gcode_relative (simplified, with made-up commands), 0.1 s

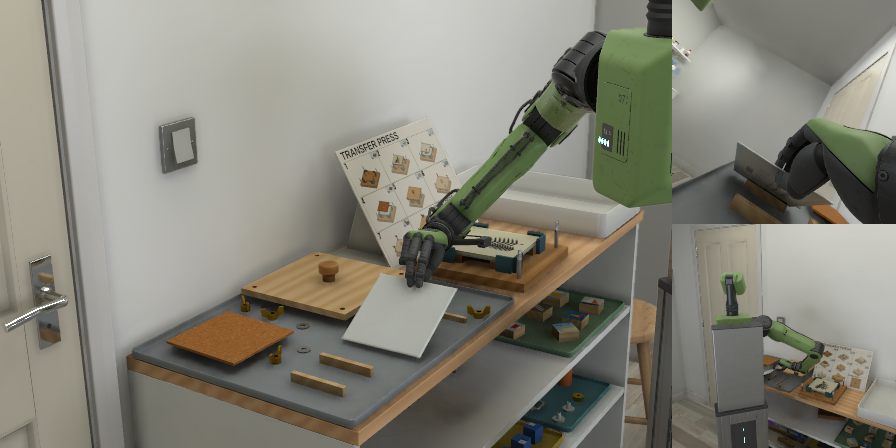R 319 -313 87, 50 57 -65, 47 45 76, 0, tips 16 41 122, 23 56 125, 7 55 124, -10 43 56. Base. Camera 941 1279 766, -27 -91 -31, -96 29 -2

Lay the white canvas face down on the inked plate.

G91 G1 X0.4 Y0.5 Z7.9 A1.5 B-1.8 C1.0 S0.0
M100 (thumb) -0.7 -1.4 0.9
M100 (index) -0.3 -1.5 -0.2
